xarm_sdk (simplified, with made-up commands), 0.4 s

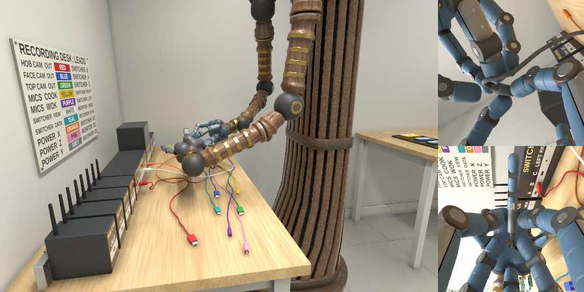R 472 23 172, 86 48 -14, -43 56 -71, 31, tips 0 -25 179, 26 0 179, 0 25 179, -25 0 179. L 508 21 166, 2 -100 7, -14 -7 -99, 6, tips 0 13 162, 128 0 172, -1 -13 162, -115 0 177. Base. Camera 535 1170 436, -14 -96 -25, -99 15 -3
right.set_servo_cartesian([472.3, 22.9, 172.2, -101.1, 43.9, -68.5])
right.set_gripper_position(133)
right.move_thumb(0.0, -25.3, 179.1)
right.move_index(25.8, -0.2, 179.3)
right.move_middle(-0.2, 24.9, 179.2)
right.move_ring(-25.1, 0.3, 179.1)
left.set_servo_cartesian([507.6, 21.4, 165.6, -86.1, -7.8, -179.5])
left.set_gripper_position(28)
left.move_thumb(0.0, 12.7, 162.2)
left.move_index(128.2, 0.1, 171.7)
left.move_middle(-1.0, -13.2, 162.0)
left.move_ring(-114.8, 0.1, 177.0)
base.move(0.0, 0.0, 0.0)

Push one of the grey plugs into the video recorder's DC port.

right.set_servo_cartesian([487.4, 30.8, 169.6, -101.2, 44.0, -68.9])
right.set_gripper_position(135)
right.move_thumb(0.0, -26.0, 178.9)
right.move_index(25.7, -0.3, 179.3)
right.move_middle(0.1, 25.5, 179.5)
right.move_ring(-25.4, 0.3, 179.2)
left.set_servo_cartesian([507.4, 21.2, 165.7, -86.2, -7.8, -179.5])
left.set_gripper_position(0)
left.move_thumb(0.0, 7.1, 158.1)
left.move_index(129.6, 0.5, 171.0)
left.move_middle(-0.8, -6.2, 156.9)
left.move_ring(-114.9, 0.1, 176.9)
base.move(0.2, 0.0, 0.0)
